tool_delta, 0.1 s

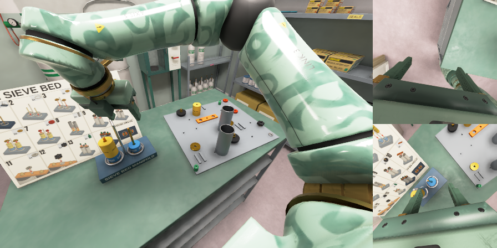R -175 229 308, 0 90 43, 100 0 -1, 64. L -514 227 -52, 0 100 0, 83 0 56, 110. Base. Head -34 40. Camera 459, 0 65 76, 100 0 0

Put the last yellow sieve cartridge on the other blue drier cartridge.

R529538527504501491500 L500500500500500500500 B500500500 E501500
